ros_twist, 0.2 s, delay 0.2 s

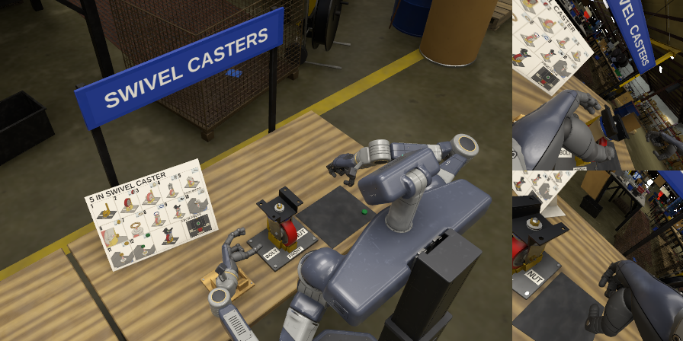R 392 -212 241, 0 1 -100, 99 12 0, 20, tips 17 23 107, 17 71 108, 6 43 74, -10 40 66, -21 39 59. L 399 199 235, 2 -100 0, -100 -2 10, 70, tips 15 -4 125, 24 -89 126, 7 -89 125, -10 -40 66, -21 -39 59. Base. Camera -310 731 1472, 55 -43 -72, -63 -78 -1

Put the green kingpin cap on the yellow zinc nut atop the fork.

right_twist: {linear: {x: -0.067, y: -0.182, z: -0.159}, angular: {x: -0.02, y: -0.01, z: 0.44}}
right_gripper: {position: 0.020}
right_thumb: {thumb_x: 0.000, thumb_y: 0.000, thumb_z: 0.000}
right_index: {index_x: 0.000, index_y: 0.000, index_z: 0.000}
right_middle: {middle_x: 0.000, middle_y: 0.000, middle_z: 0.000}
right_ring: {ring_x: 0.000, ring_y: 0.000, ring_z: 0.000}
right_little: {little_x: 0.000, little_y: 0.000, little_z: 0.000}
left_twist: {linear: {x: 0.000, y: 0.000, z: 0.000}, angular: {x: 0.00, y: 0.00, z: 0.00}}
left_gripper: {position: 0.070}
left_thumb: {thumb_x: 0.000, thumb_y: 0.000, thumb_z: 0.000}
left_index: {index_x: 0.000, index_y: 0.000, index_z: 0.000}
left_middle: {middle_x: 0.000, middle_y: 0.000, middle_z: 0.000}
left_ring: {ring_x: 0.000, ring_y: 0.000, ring_z: 0.000}
left_little: {little_x: 0.000, little_y: 0.000, little_z: 0.000}
cmd_vel: {linear: {x: 0.000, y: 0.000}, angular: {z: 0.00}}
